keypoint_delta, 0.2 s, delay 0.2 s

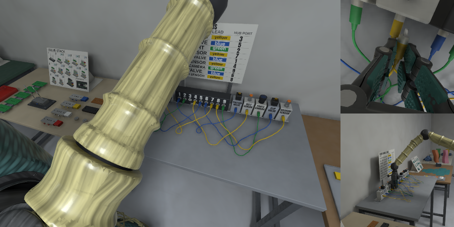R -56 636 779, 0 100 1, 95 0 -31, 13. Base. Camera 722, -5 70 71, 100 7 0

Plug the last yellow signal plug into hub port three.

R590502469513499496487499503 B500500500
